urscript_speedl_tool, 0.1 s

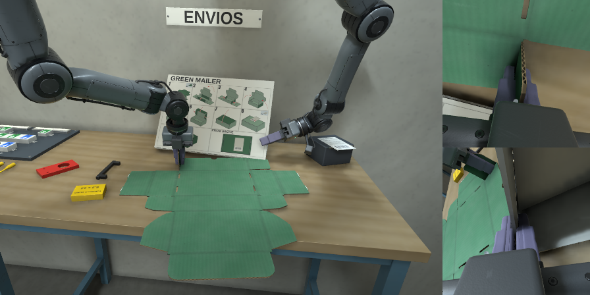R 164 362 940, -92 39 -6, 15 49 86, 7. L -129 411 875, 0 97 25, -100 1 -2, 7. Base. Camera 435, 1 38 92, 100 -3 0

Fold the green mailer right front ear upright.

speedl(in_tool([-0.007, 0.004, 0.003, 0.00, 0.00, 0.00]), a=5) # right
rq_move(254) # right
speedl(in_tool([0.006, -0.001, 0.005, 0.04, 0.11, -0.01]), a=5) # left
rq_move(255) # left
set_base([0.000, 0.000, 0.00])
